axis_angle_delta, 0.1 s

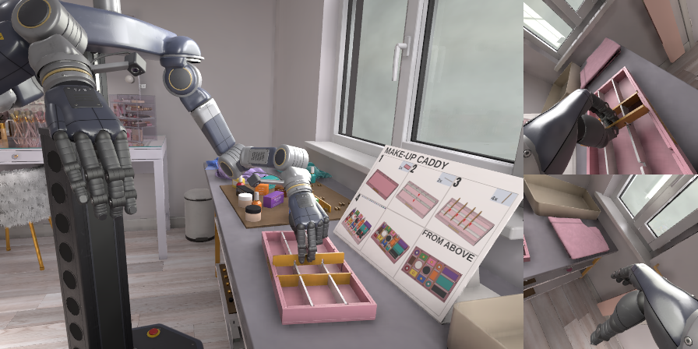R 401 -331 1013, 0 0 -100, 94 -34 0, 96, tips 15 -12 123, 21 106 124, 4 106 125, -13 107 122, -28 104 102. L 547 45 793, 15 -4 -99, -59 80 -12, 0, tips 14 -39 124, 24 -52 125, 6 -54 125, -10 -43 55, -22 -42 50. Base. Camera 762 -610 1143, -43 87 -24, 89 45 2

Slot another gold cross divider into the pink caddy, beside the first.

right position: 0.0 0.0 0.0; rotation: -1.00 0.04 0.01 0.1
left position: 0.2 -0.2 -0.2; rotation: -0.72 0.69 0.03 0.4; thumb: 0.2 -1.1 -0.4; index: -0.2 0.7 -0.3; middle: 0.0 0.5 -0.3; ring: 0.0 0.0 0.0; little: 0.1 0.0 0.0
base: 0.0 0.0 0.0
